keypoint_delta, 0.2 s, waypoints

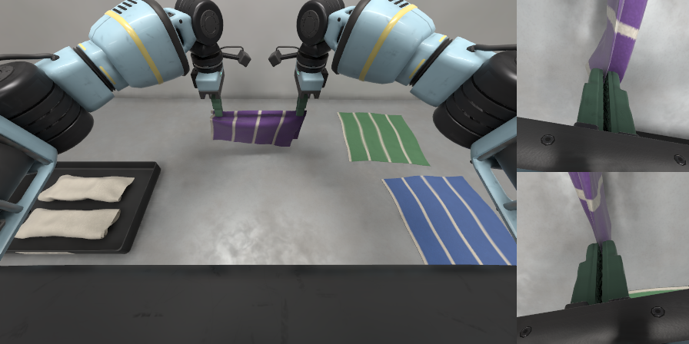R 121 327 449, 0 100 0, -1 0 100, 2. L -115 327 445, 0 100 0, 0 0 -100, 3. Base. Head 0 55. Camera 1310, 0 82 57, 100 0 0

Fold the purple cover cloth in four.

R500500500501500496501500505 L500500500500500496500500505 B493467500 E500500
